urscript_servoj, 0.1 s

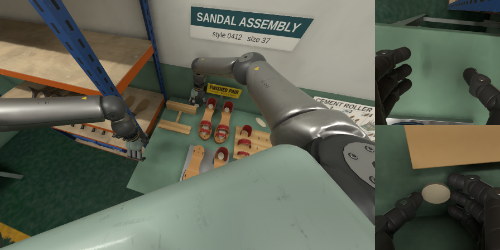R joints 83 21 -120 47 -60 16 68, 664 -283 18, 2 0 -100, 59 81 1, 34, tips 0 -28 145, 23 21 147, 0 24 147, -23 20 147. L joints 93 28 -113 118 -70 -8 -37, 413 114 97, 0 1 -100, 82 -57 0, 65, tips 0 42 145, 23 -41 146, 0 -41 147, -23 -41 147. Torso joints 830. Base. Head -19 58. Camera 120 -23 702, 50 -17 -85, -33 -94 0
servoj([1.4527, 0.3688, -2.1008, 0.8178, -1.0415, 0.2851, 1.1874]) # right
rq_move(187) # right
set_thumb([0.000, -0.028, 0.145]) # right
set_index([0.023, 0.021, 0.147]) # right
set_middle([0.000, 0.024, 0.147]) # right
set_ring([-0.023, 0.020, 0.147]) # right
servoj([1.6231, 0.4879, -1.9718, 2.0568, -1.2245, -0.1384, -0.6393]) # left
rq_move(123) # left
set_thumb([0.000, 0.042, 0.145]) # left
set_index([0.023, -0.041, 0.146]) # left
set_middle([0.000, -0.041, 0.147]) # left
set_ring([-0.023, -0.041, 0.147]) # left
set_torso([0.830])
set_base([0.000, 0.000, 0.0000])
set_head([-0.3343, 1.0130])

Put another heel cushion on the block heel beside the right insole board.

servoj([1.4631, 0.3795, -2.0897, 0.8434, -1.0458, 0.2754, 1.1957]) # right
rq_move(217) # right
set_thumb([0.000, -0.025, 0.144]) # right
set_middle([0.000, 0.021, 0.147]) # right
set_ring([-0.023, 0.021, 0.147]) # right
servoj([1.6236, 0.4885, -1.9716, 2.0590, -1.2249, -0.1390, -0.6377]) # left
rq_move(122) # left
set_thumb([0.000, 0.043, 0.145]) # left
